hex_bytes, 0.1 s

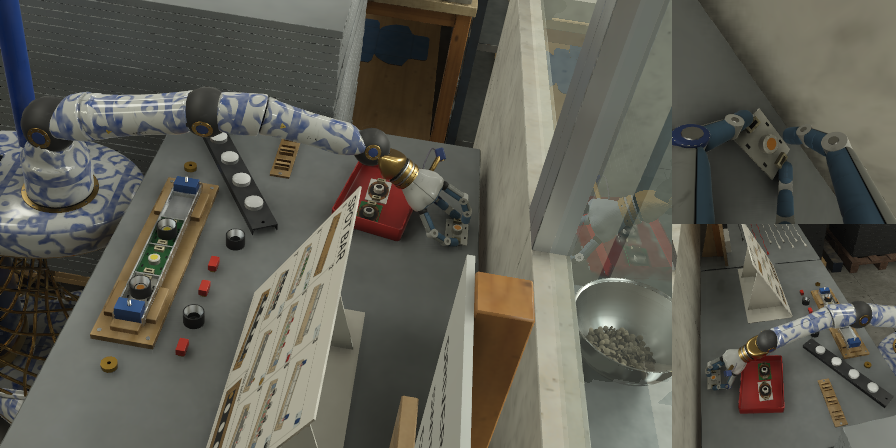R 363 1078 1285, 81 57 -15, 12 -41 -90, 52, tips 0 -47 146, 7 3 142, -40 26 146. Base. Camera 1110, 6 65 76, 100 -10 0

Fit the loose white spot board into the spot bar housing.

8058037FD800800800C02800800800800800800800800800800800800
